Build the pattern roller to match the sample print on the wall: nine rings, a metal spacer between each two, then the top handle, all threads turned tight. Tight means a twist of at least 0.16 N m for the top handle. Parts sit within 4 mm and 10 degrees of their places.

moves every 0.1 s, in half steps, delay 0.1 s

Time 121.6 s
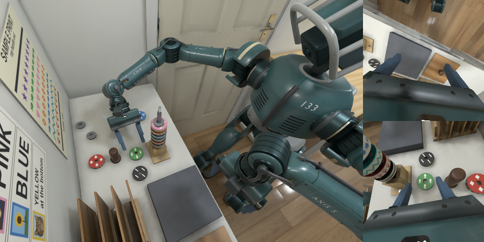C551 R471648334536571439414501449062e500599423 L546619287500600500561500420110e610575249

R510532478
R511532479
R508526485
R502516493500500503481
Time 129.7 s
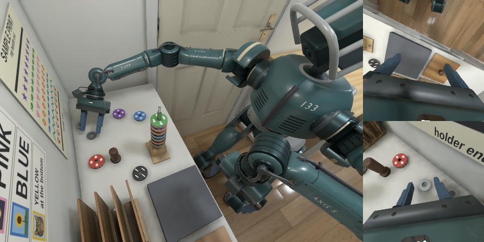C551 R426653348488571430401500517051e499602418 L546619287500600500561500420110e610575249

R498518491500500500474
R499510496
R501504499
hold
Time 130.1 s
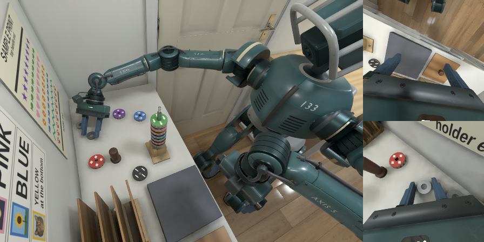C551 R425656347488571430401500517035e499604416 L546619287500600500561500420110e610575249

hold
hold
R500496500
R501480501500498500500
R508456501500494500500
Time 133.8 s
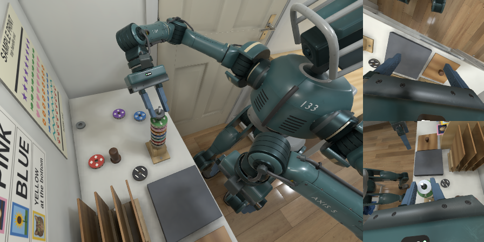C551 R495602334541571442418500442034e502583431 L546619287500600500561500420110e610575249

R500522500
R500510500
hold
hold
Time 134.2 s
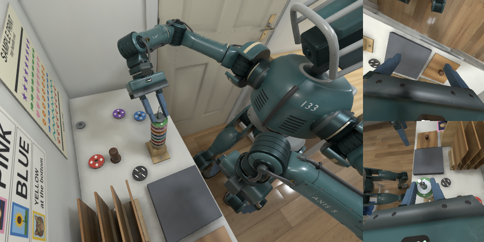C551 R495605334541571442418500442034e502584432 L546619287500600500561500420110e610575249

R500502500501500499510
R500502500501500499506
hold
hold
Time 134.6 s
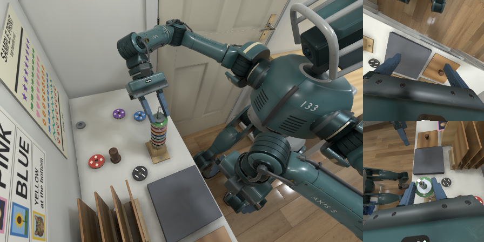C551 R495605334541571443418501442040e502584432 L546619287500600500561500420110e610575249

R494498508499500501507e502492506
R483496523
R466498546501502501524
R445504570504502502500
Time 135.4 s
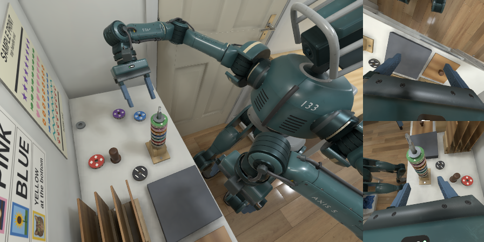C551 R474611358537575445417500444069e505586440 L546619287500600500561500420110e610575249

R417566576512506508500e501504501
R419572571512506508500
R422578569511506506500
R425584563508504506500
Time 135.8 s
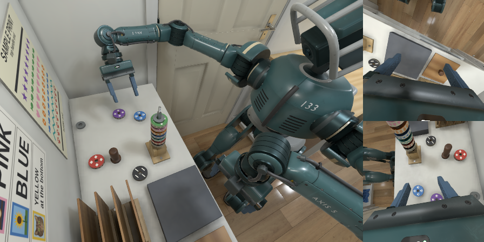C551 R455629375531581451414501448069e504588438 L546619287500600500561500420110e610575249

R434586555507502505500
R442586546505502503500
R460574527503502503500
R481556506503502503500
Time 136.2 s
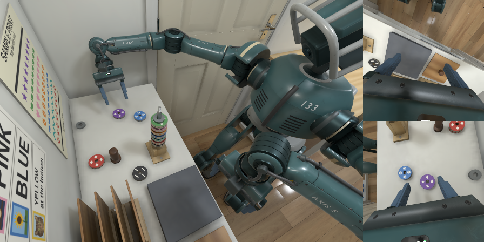C551 R445645384528583453414501449069e501594431 L546619287500600500561500420110e610575249

R498532494
hold
hold
hold
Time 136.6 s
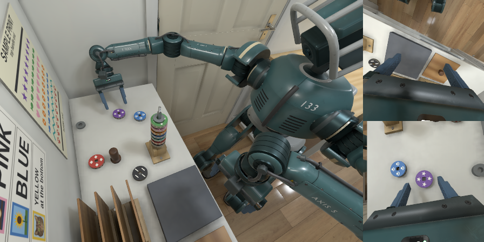C551 R445648383528584453414500450069e501596430 L546619287500600500561500420110e610575249

hold
R505512490
R510524481
R511532477
R511534479
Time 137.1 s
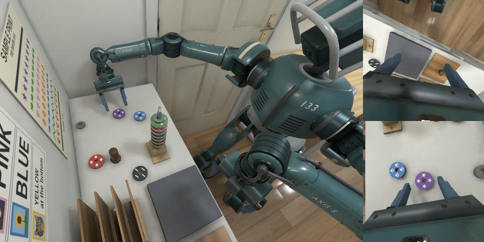C551 R446652380528584453414500449069e501597430 L546619287500600500561500420110e610575249

R508528485
R505520493500500500474
hold
hold
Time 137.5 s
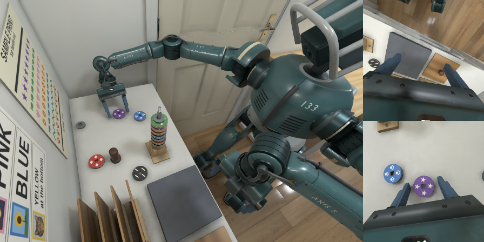C551 R448656378528584453414500449062e501599430 L546619287500600500561500420110e610575249

hold
R500500500
hold
R500498500
R501482499
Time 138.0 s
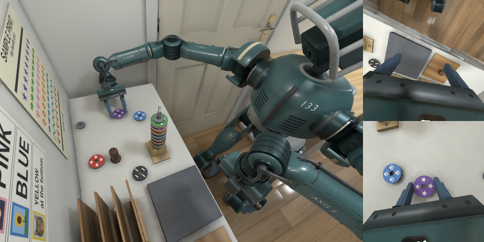C551 R448656378528584453414500449052e501599430 L546619287500600500561500420110e610575249

R504460496
R518428490
R532402479500498500500e511458530 Le501500499
R544390472e510456529
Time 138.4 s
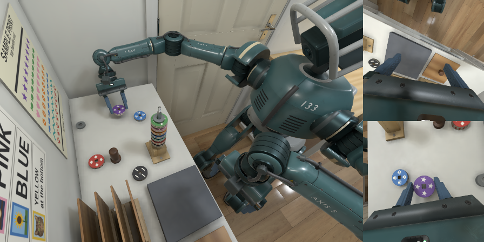C551 R451642376527584453414500449052e503593435 L546619287500600500561500420110e610575249

R553388466500498500500e513458526
R555392462500498500500e510466518
R559394458
R561398454
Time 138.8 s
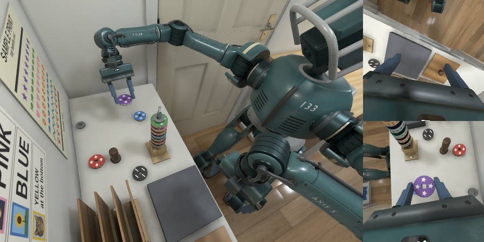C551 R463619367528584454414500448052e505585439 L546619287500600500561500420110e610575249

R563402450501496499500
R563404444
R567408440
R569418439499498499500
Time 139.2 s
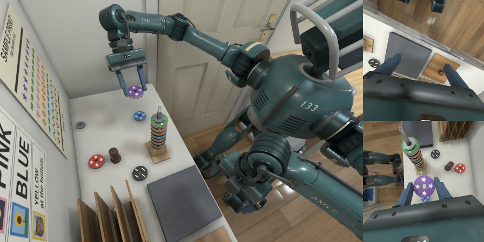C551 R477599356529584455415500447052e504579435 L546619287500600500561500420110e610575249

R566428439499496499500
R552454447e497472473
R532478461
R514494480
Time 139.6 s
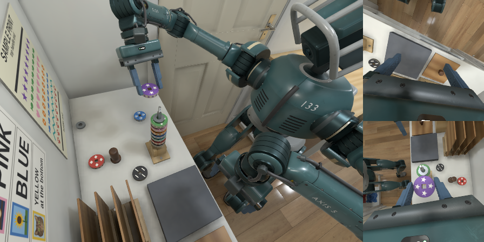C551 R488588345530584455416501446052e504573429 L546619287500600500561500420110e610575249

R505500493
hold
hold
R508500485
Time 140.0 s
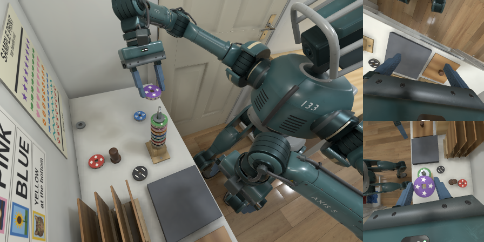C551 R488588344530584455416501446052e503573429 L546619287500600500561500420110e610575249

R520502469
R528504459
R527506461
R517508471
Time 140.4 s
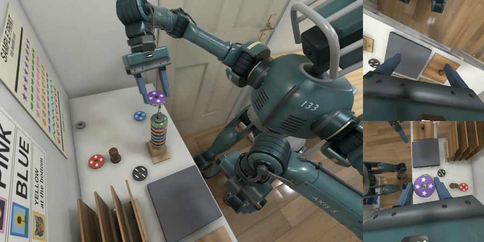C551 R494589336530584455416500446052e503572425 L546619287500600500561500420110e610575249

R510512484
R503520495
R500530500
R499548501
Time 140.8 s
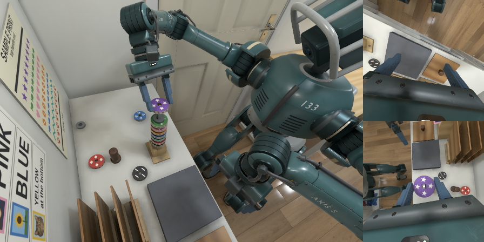C551 R494593334530584454416500446052e502574424 L546619287500600500561500420110e610575249

R501560501
R500550500e501514513
R500532500
R500514500
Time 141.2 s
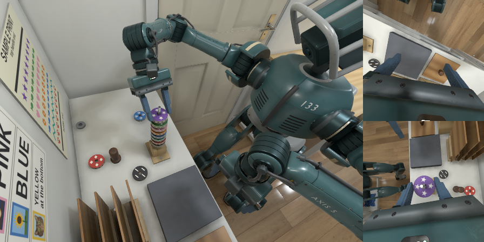C551 R495603334530584454416500446052e502577427 L546619287500600500561500420110e610575249

hold
hold
hold
R500500500500500500500
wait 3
R500500500500500500510
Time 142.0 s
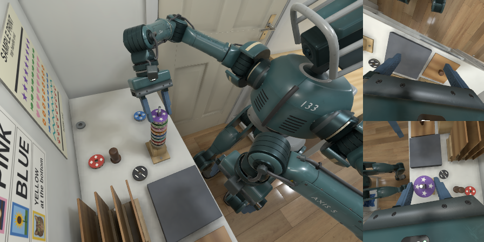C551 R495603334530584454416500446052e502577427 L546619287500600500561500420110e610575249

R500500500500500500507
hold
hold
R495500507500500500507
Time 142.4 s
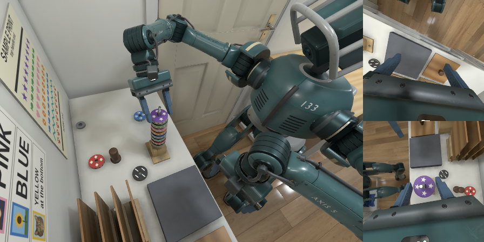C551 R495603334530584454416500445059e502577427 L546619287500600500561500420110e610575249

R484498522
R463500540500508500490
R434506555499524499500
R408518559496538498500
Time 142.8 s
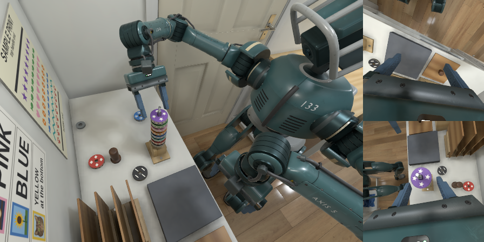C551 R484604344525583450410500456052e503579433 L546619287500600500561500420110e610575249

R391532548494552500500
R383546534493564498500
R382550521492570499500e510516526
R384552517493572501500e507510517
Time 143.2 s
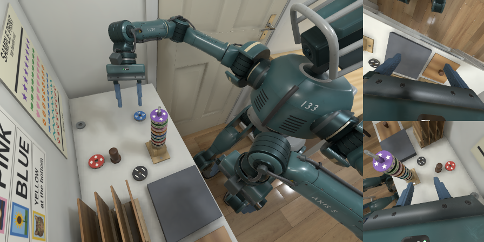C551 R460613351500580440400500501051e506584440 L546619287500600500561500420110e610575249

R390548514491574502500
R391552516491576502500
R395556518493574504500
R401562521493572507500
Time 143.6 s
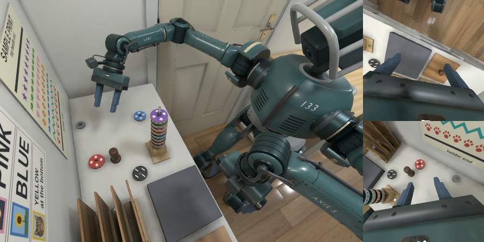C551 R440623355471577443411500546051e506586441 L546619287500600500561500420110e610575249

R409568527494570508500
R414574533495566507500
R420578533495562507500
R435574526495552507500
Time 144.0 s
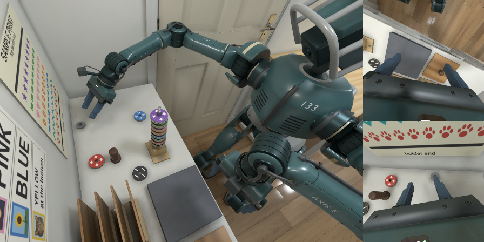C551 R421638362444573461443500582051e503589436 L546619287500600500561500420110e610575249

R454558511497534505500e485510462
R472540501498518504500
R488518495500508503500
hold
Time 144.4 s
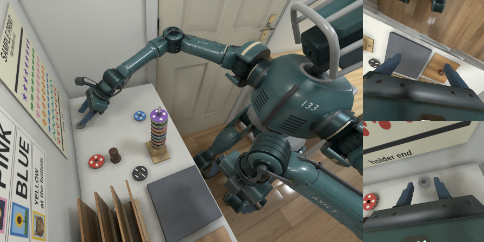C551 R414648363436571470457500590051e501591431 L546619287500600500561500420110e610575249

hold
hold
R500500500
R497504500
R490514495
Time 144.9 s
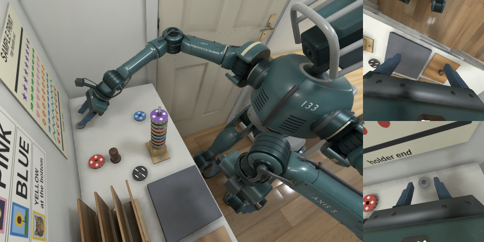C551 R414648363436570470457500590051e501591430 L546619287500600500561500420110e610575249

R482524489
R480532486
R482532489
R491524492
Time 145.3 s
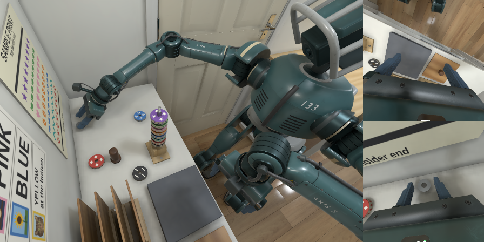C551 R410654361436571470457500590051e500594424 L546619287500600500561500420110e610575249

R496514498500500500474
hold
R500502500
hold
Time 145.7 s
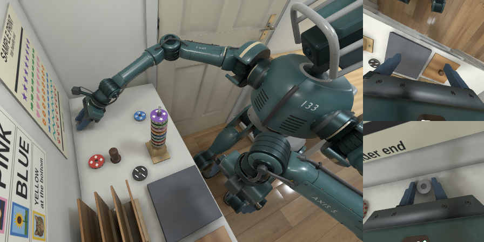C551 R410656360436570470457500590035e499595423 L546619287500600500561500420110e610575249

hold
hold
R500494500
R503476500
R514452498
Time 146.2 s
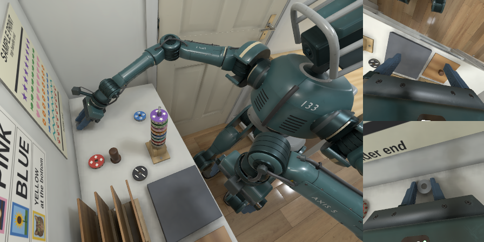C551 R410655360436571470457500590034e499594424 L546619287500600500561500420110e610575249

R540430491
R565414486
R580408485
R587410484e517462541
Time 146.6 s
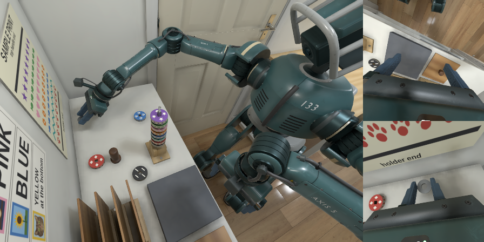C551 R420639358436570470457500590034e502588433 L546619287500600500561500420110e610575249

R590414482
R592416483
R593416487
R594416489
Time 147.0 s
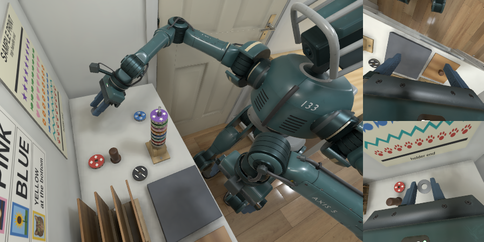C551 R442618354435570470457500590034e506582440 L546619287500600500561500420110e610575249

R597418492501500499500
R599420498
R600422502e514466509
R605428504
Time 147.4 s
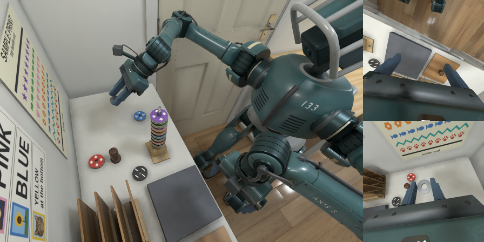C551 R460603353435570470457500590034e508576443 L546619287500600500561500420110e610575249

R612436503
R615448494
R615462476
R612474457
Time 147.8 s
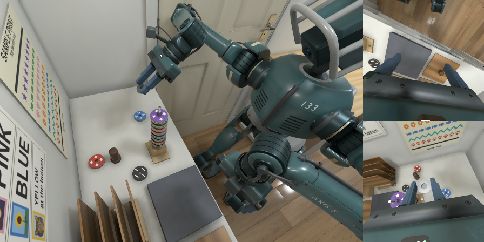C551 R483590353435570470458500591034e509569440 L546619287500600500561500420110e610575249

R600486444e495438425
R576494444e498446425
R538498456e498468446
R506500471e498488470
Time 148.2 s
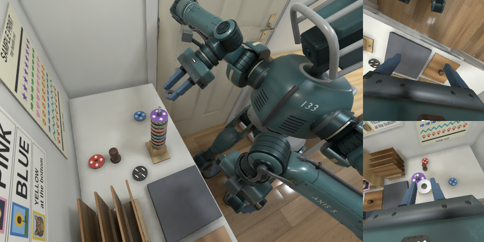C551 R502588342436570470457500591034e508558426 L546619287500600500561500420110e610575249

hold
hold
R500500500
hold
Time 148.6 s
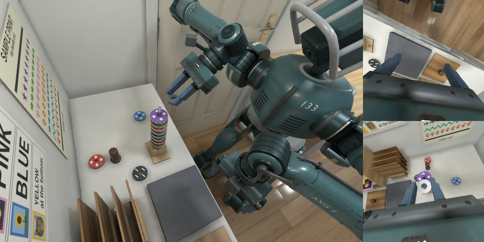C551 R502588340436571470457500590034e508558425 L546619287500600500561500420110e610575249

R495500497
R479500489
R466502482
R460504479
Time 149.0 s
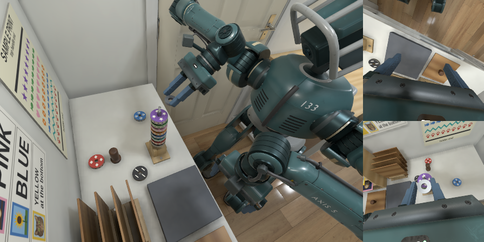C551 R497588337436571470457500590034e508559424 L546619287500600500561500420110e610575249

R463506482
R475508487
R488510495
R496516498
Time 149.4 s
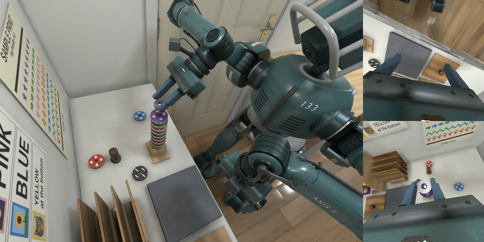C551 R492589335436571470457500590034e506561422 L546619287500600500561500420110e610575249

R500528500
R500542500
R500546500
R500536500e497508500
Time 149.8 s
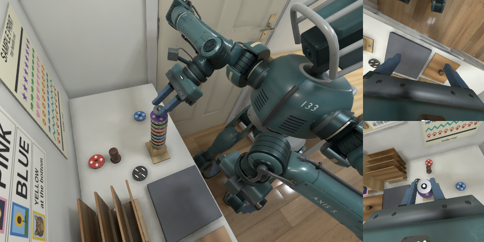C551 R492597335436571470457500590034e505564422 L546619287500600500561500420110e610575249

R500520500
R500508500
hold
hold
R500504500501500499510
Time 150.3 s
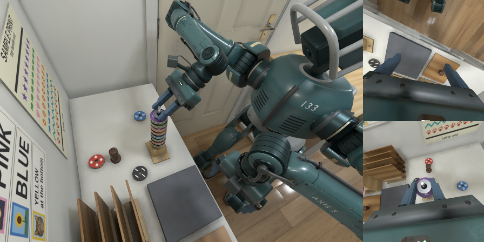C551 R492600335436570469457500590034e505564423 L546619287500600500561500420110e610575249

R500504500501500499506
hold
hold
R508498503500500500507
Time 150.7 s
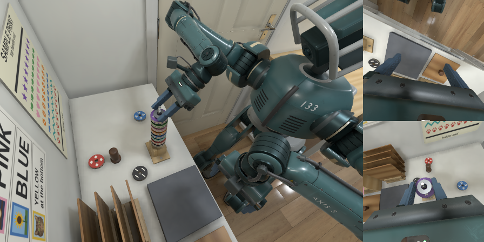C551 R492600335436571470457500590040e505564422 L546619287500600500561500420110e610575249

R523494511500498500500
R536484516500492500500
R539468517501482499500
R529448509502468496522
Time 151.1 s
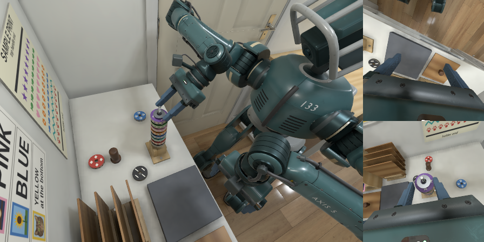C551 R498597338438571466452500587047e506564426 L546619287500600500561500420110e610575249

R507428496503454495500
R485420484505444493500
R476426473505440493500e505504517
R472442466504436496500e499504501
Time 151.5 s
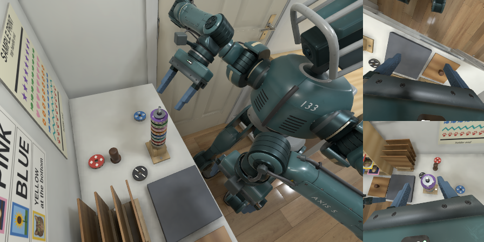C551 R498583336455574450426500567069e508565432 L546619287500600500561500420110e610575249

R473460460504434496500
R476480457506434498500
R477500453506432498500
R482520452506430500500
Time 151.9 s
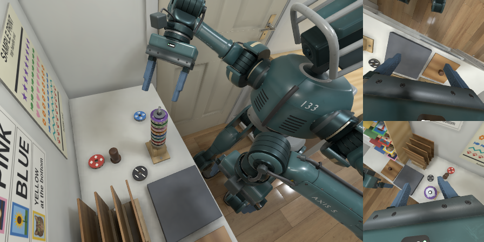C551 R492576326488578439402501520069e505567426 L546619287500600500561500420110e610575249

R483536451506430500500
R483550451506430500500
R482566452507430502500
R480582456505432503500
